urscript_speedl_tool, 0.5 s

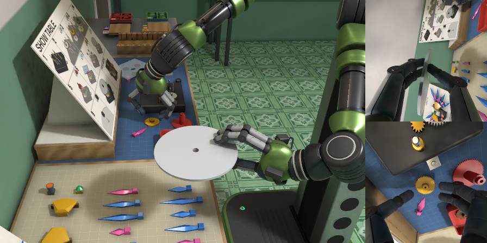R -78 601 925, 1 100 0, 97 0 -25, 43, tips 0 -31 129, 12 30 131, -12 30 131. L 89 448 602, -91 -17 37, -16 98 7, 0, tips 0 9 144, 12 -7 146, -12 -6 146. Base. Camera 625, 1 56 83, 100 -2 0

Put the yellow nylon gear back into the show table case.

speedl(in_tool([0.002, -0.001, 0.001, 0.00, 0.00, 0.02]), a=5) # right
rq_move(167) # right
set_thumb([0.000, 0.000, 0.000]) # right
set_index([0.000, 0.000, 0.000]) # right
set_middle([0.000, 0.000, 0.000]) # right
speedl(in_tool([0.000, 0.000, 0.000, 0.00, 0.00, 0.00]), a=5) # left
rq_move(255) # left
set_thumb([0.000, 0.000, 0.000]) # left
set_index([0.000, 0.000, 0.000]) # left
set_middle([0.000, 0.000, 0.000]) # left
set_base([0.000, 0.000, 0.000])
